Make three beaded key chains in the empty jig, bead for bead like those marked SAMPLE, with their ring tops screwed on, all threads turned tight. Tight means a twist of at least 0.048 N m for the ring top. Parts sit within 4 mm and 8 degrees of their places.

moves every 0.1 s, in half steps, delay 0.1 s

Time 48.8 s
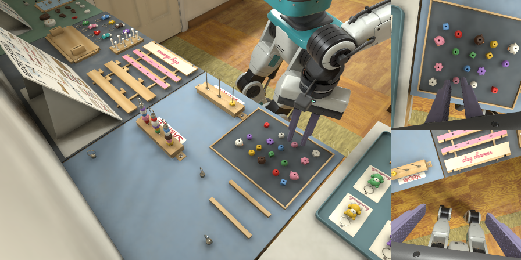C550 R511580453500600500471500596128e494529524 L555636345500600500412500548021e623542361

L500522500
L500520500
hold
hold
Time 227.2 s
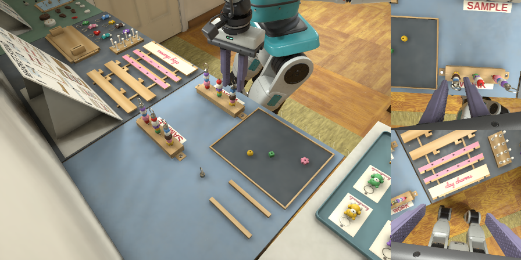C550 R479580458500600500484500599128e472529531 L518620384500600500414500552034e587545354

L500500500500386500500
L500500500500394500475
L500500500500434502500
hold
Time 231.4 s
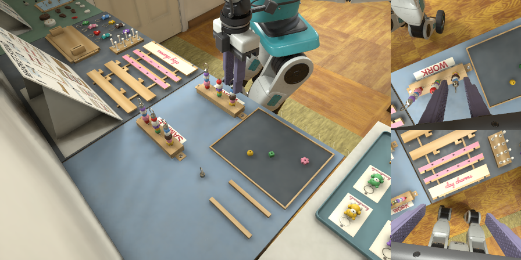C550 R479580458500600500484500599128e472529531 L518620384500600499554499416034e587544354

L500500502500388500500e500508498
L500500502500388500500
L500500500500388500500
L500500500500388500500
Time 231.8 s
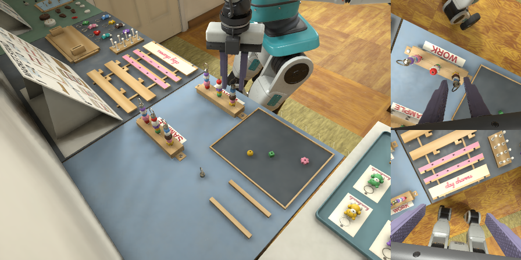C550 R479580458500600500484500599128e472529531 L518620384500600500599500485034e587545354

L500500500500388500500
L500500500500388500500
L500500500500388500500
L500500500500386500500
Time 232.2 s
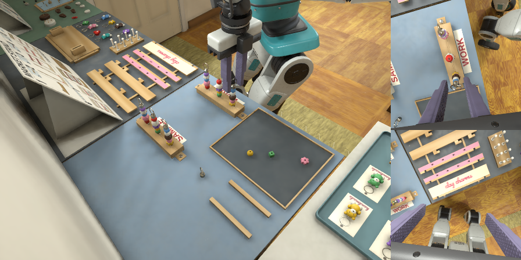C550 R479580458500600500484500599128e472529531 L518620384500600500576500565034e587545354

L500500500500386500500e500506500
L500500500500388500500
L500500500500388500500
L500500500500388498500
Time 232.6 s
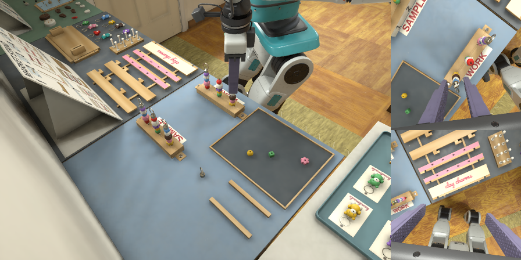C550 R479580458500600500484500599128e472529531 L518620384500600500500500600034e587545354

L500500500500388500500
L500500500500388500500
L500500500500388500500
L500500500500388500500e502506500
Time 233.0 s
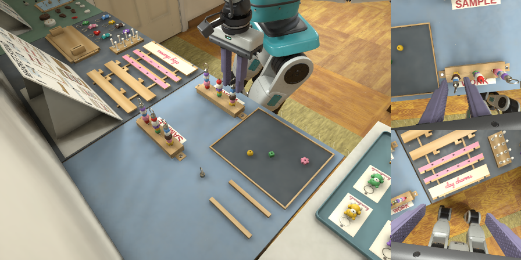C550 R479580458500600500484500599128e472529531 L518620384500600500418500557034e587544354

L500500500500388500500
L500500500500388500500
L500500502500394500483
L500500500500434500500
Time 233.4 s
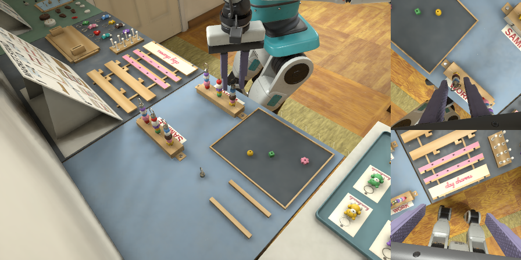C550 R479580458500600500484500599128e472529531 L518620384500600500401500486034e587545354

L500500500
hold
hold
L500500500500500500500
L500500500500500500492
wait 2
L500500500500548500500
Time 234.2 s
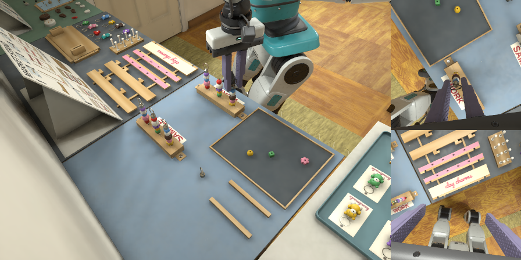C550 R479580458500600500484500599128e472529531 L518620384500600500405500467023e587545354

L500500500500596500500
L500500500500614500500
L500500500500614500500e504502499
L500500500500614500500
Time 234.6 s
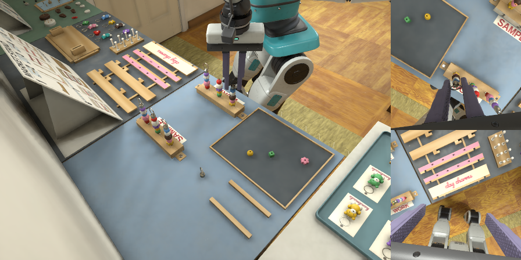C550 R479580458500600500484500599128e472529531 L518620384500600500403500525023e587544354

L500500500500616500500
L500500500502616500500
L500500500500614500500
L500498500500614500500e496508499
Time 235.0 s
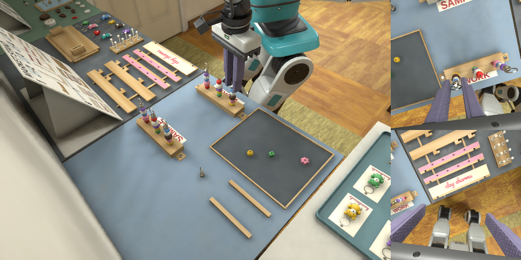C550 R479580458500600500484500599128e472530531 L518620384500600500457500590023e587544354

L500498500500614500500
L500500500500614500500
L500502500500616500500
L500500500500616500500
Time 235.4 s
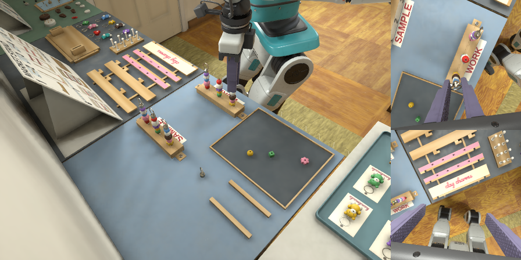C550 R479580458500600500484500599128e472529531 L518620384500600500542500591023e587545354

L500500500500614500500
L500500500500614500500
L500500500500614500500e504502499
L500500500500616500500
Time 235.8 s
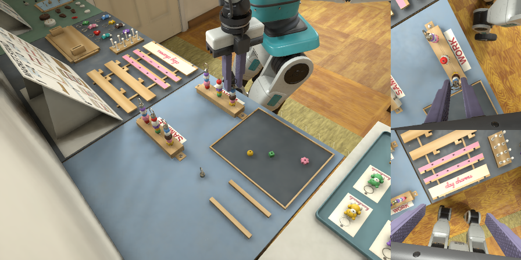C550 R479580458500600500484500599128e472529531 L518620384500600500599500515023e586545354

L500498500500608500511
L500498500500566500500
L500500500500522500500
hold
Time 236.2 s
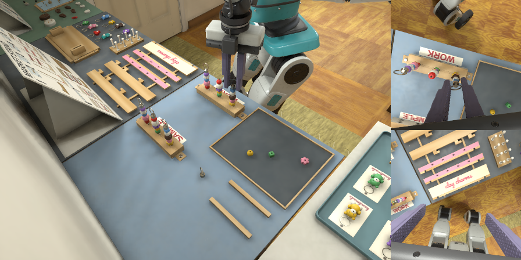C550 R479580458500600500484500599128e472529531 L518620384500600500590500456029e586545354

L500500500500492500500
L500500500500456500500
L500500500500416500500
L500500500500400500500e504504499
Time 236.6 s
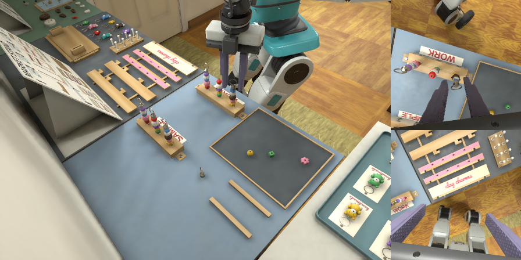C550 R479580458500600500484500599128e472529531 L518620384500600500594500467034e586544354

L500500500500398500500
L500500500500396500500
L500500500500396500500
L500500500500398500500
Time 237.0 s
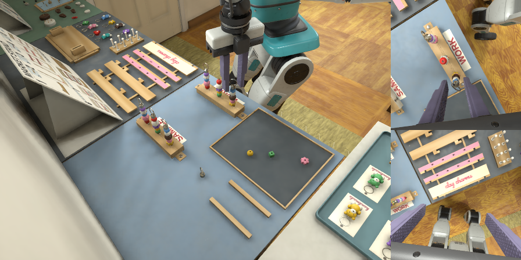C550 R479580458500600500484500599128e472530531 L518620384500600500590500543034e587545354

L500500500500398500500
L500500500500398500500e502504500
L500500500500398498500
L500500500500396498500
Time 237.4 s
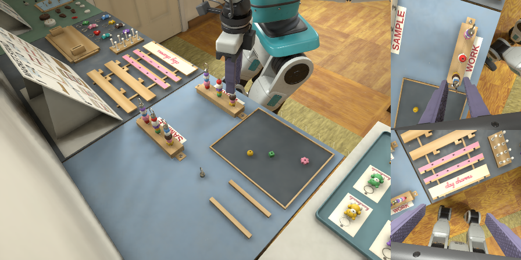C550 R479580458500600500484500599128e472530531 L518620384500600500533500594034e587545354

L500500500500396500500
L500500502500398500500
L500500502500398500500
L500500500500396500500e504506499
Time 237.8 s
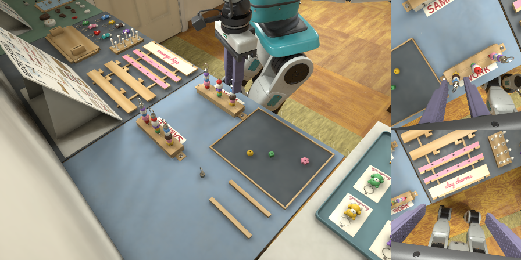C550 R479580458500600500484500599128e472530531 L518620384500600500457500590034e587544354

L500500498500404500483
L500500500500442500500
L500502500500480500500
L500500500
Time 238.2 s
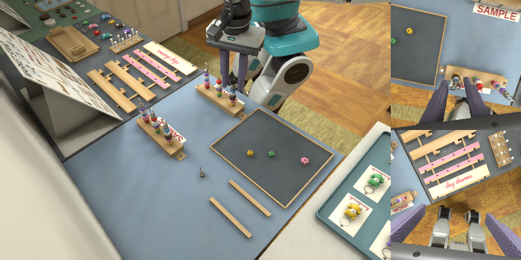C550 R479580458500600500484500599128e472529531 L518620384500600500411500546034e587545354

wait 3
L500500500500500500492
hold
hold
L500500500500544500500
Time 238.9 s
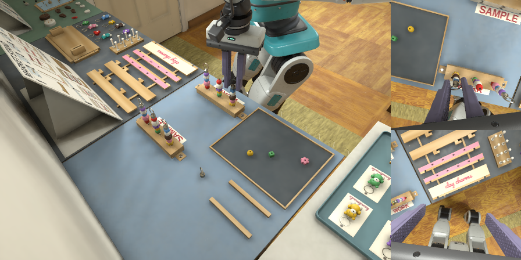C550 R479580458500600500484500599128e472529531 L518620384500600501411500545023e587545354

L500500500500588500500
L500500500500602500500
L500500500500602500500
L500500500500602500500
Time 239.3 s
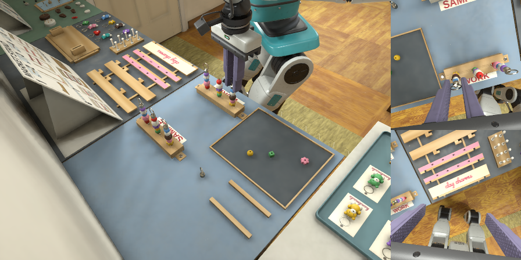C550 R479580458500600500484500599128e472529531 L518620384500600501453500588023e587545354

L500500500500602500500
L500500500500602500500e500508498
L500500500500604500500
L500500500500604500500
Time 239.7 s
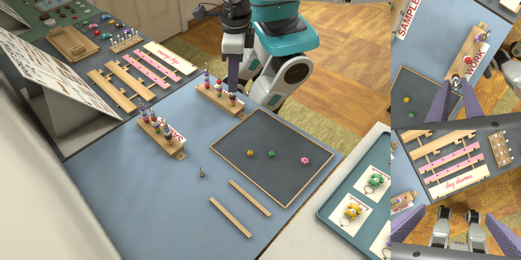C550 R479580458500600500484500599128e472529531 L518620384501600500539499592023e587545354

L500500500500602500500
L500500500500602500500
L500500500500604500500
L500500500500604500500
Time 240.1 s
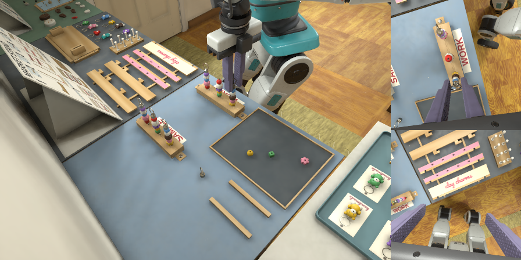C550 R479580458500600500484500599128e472529531 L518620384501600500588499547023e586545354

L498498500500602502500
L500498500500602502500
L500500500500596500511e502508500
L500500500500560500500
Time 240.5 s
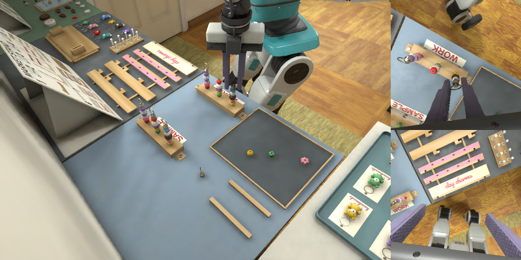C550 R479580458500600500484500599128e472529531 L518620384500600499596500471023e587544354

hold
hold
L500500500500492500500
L500500500500456500500
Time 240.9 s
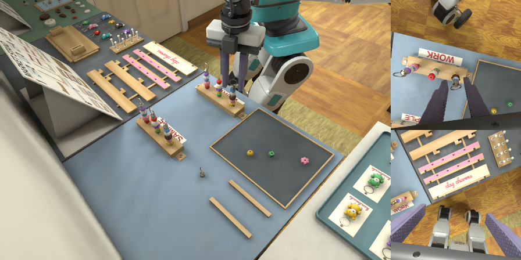C550 R479580458500600500484500599128e472529531 L518620384500600499589500455034e587545354

L500500498500416500500
L500500500500398500500
L500500500500396500500
L500500500500396500500
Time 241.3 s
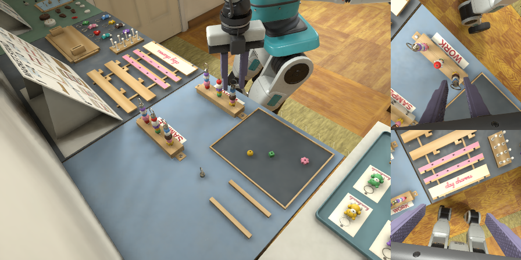C550 R479580458500600500484500599128e472529531 L518620384500600500599500516034e587545354

L500500500500396500500
L500500500500396500500
L500500500500396500500
L500500500500396500500e500506500
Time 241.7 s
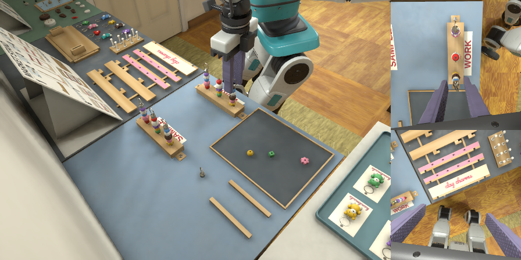C550 R479580458500600500484500599128e472529531 L518620384500600500558500582034e587544354

L500500500500396500500
L498500500500396500500
L500500502500396500500
L500500500500396500500
